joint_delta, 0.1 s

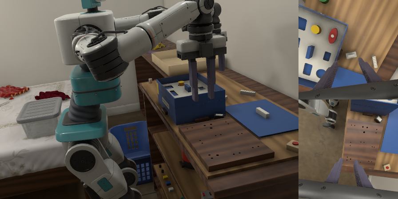R joints 93 82 -74 111 -83 107 -64, 370 -423 214, 0 0 -100, 100 7 0, 37. L joints 93 5 -87 56 91 -90 -5, 570 9 158, 3 -7 -100, 83 55 -1, 70. Torso joints 350. Base. Camera 132 -1187 510, 10 93 -35, 99 -14 -10

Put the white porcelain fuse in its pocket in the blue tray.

R500500500499501500499500 L476482496457475539507500 B500500500
